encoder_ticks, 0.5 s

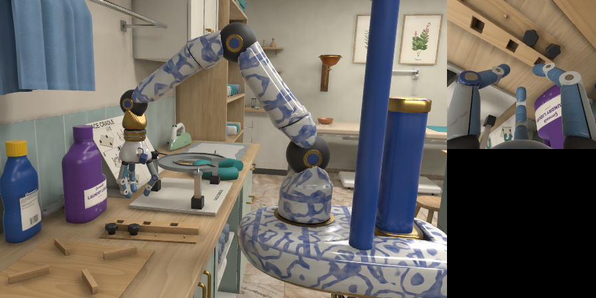R joints -11 29 -13 98 7 54 -11, 535 8 118, 0 -1 -100, 99 11 0, 41, tips 0 -29 147, 25 14 147, -25 14 147. Torso joints 591. Base. Camera 121 964 452, 16 -97 -20, -98 -17 2
1921,2374,1900,3163,2129,2661,1924,41,0,-29,147,25,14,147,-25,14,147,591,0,0,2048

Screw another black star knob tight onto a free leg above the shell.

1930,2394,1996,3202,2083,2594,1671,41,0,-29,147,25,14,147,-25,14,147,591,0,0,2048
